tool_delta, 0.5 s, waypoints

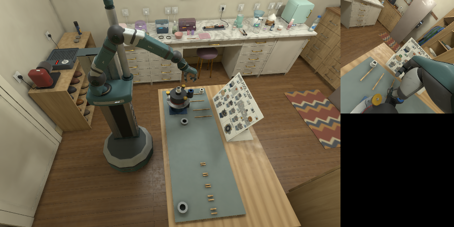R 141 800 946, -2 100 0, 100 2 8, 23, tips 15 20 124, 15 74 125, 7 44 74. Base. Camera 1921, 0 78 63, 100 0 0

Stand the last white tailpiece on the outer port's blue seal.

R573610550499500489499t500500500i500500500m500500500
